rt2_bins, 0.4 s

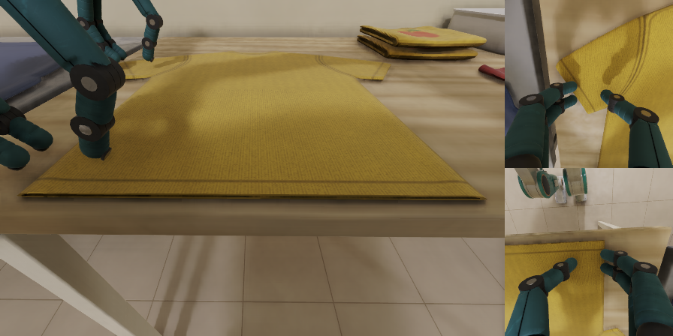R 308 141 814, 0 0 -100, 1 100 0, 34, tips 0 -26 145, 12 25 147, -12 25 147. L 586 206 812, 0 0 -100, 0 -100 0, 34, tips 0 26 146, 12 -25 146, -12 -25 146. Base. Head 0 40. Camera 178 0 897, 76 0 -64, 0 -100 0

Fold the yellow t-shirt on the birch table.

0 128 128 126 128 128 128 188 128 128 128 128 128 128 128 128 128 128 128 126 128 128 128 186 128 128 128 128 128 128 128 128 128 128 128 128 128 128
